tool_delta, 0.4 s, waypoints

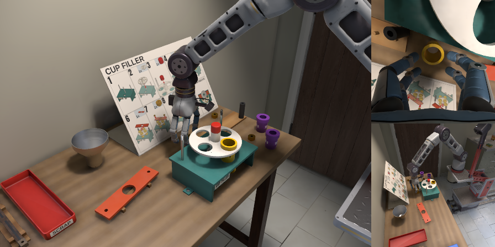R -3 592 842, 1 100 1, -36 1 -93, 54, tips 18 -35 146, 18 35 146, -18 35 146, -18 -35 147. Base. Camera 657, 0 55 84, 100 1 0

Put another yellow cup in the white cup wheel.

R500500505500500500496t500503500i500497500m500497500r500504500 B500500500
